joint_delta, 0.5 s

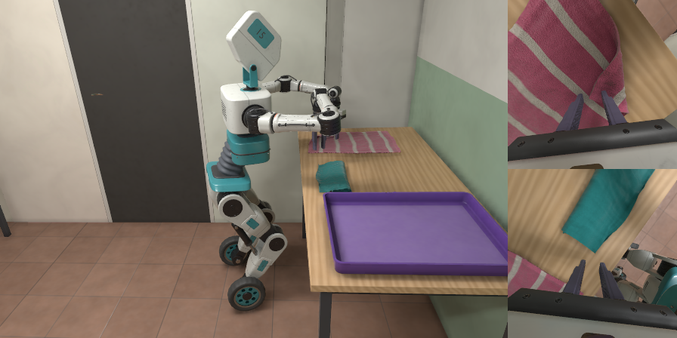R joints 95 39 -84 119 -82 96 -17, 371 -131 96, 0 0 -100, -99 -12 0, 34. L joints 92 26 -98 68 -86 85 -102, 574 178 18, 0 0 -100, -60 80 0, 44. Torso joints 271. Base. Camera -258 -1774 813, 16 89 -43, 98 -20 -5

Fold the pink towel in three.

R500500500499500500500500 L500519499522497497504478 B500500500
